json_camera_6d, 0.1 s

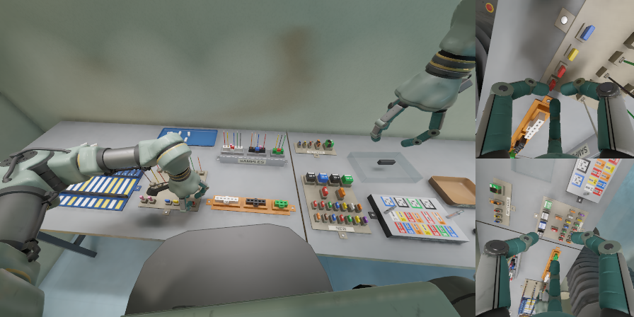R 390 -62 421, 0 67 74, -28 71 -64, 58, tips 0 -37 146, 32 19 147, -32 18 147. L -160 143 571, 0 67 74, -83 -42 38, 21, tips 0 19 133, 16 -9 132, -16 -9 132. Base. Camera 560, 0 -67 -74
{"right": {"position": [0.390, -0.062, 0.421], "rotation": [0.960, 0.205, -0.190, -0.279, 0.714, -0.642], "gripper": 0.058, "thumb": [0.000, -0.037, 0.146], "index": [0.032, 0.019, 0.147], "middle": [-0.032, 0.018, 0.147]}, "left": {"position": [-0.160, 0.143, 0.571], "rotation": [-0.564, 0.614, -0.552, -0.826, -0.417, 0.381], "gripper": 0.021, "thumb": [0.000, 0.019, 0.133], "index": [0.016, -0.009, 0.132], "middle": [-0.016, -0.009, 0.132]}, "base": [0.000, 0.000, 0.000]}

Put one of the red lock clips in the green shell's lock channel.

{"right": {"position": [0.390, -0.062, 0.421], "rotation": [0.960, 0.204, -0.190, -0.279, 0.714, -0.642], "gripper": 0.058, "thumb": [0.000, -0.037, 0.146], "index": [0.032, 0.019, 0.147], "middle": [-0.031, 0.018, 0.146]}, "left": {"position": [-0.160, 0.152, 0.581], "rotation": [-0.564, 0.616, -0.550, -0.825, -0.418, 0.379], "gripper": 0.020, "thumb": [0.000, 0.016, 0.133], "index": [0.014, -0.008, 0.133], "middle": [-0.015, -0.008, 0.132]}, "base": [0.000, 0.000, 0.000]}
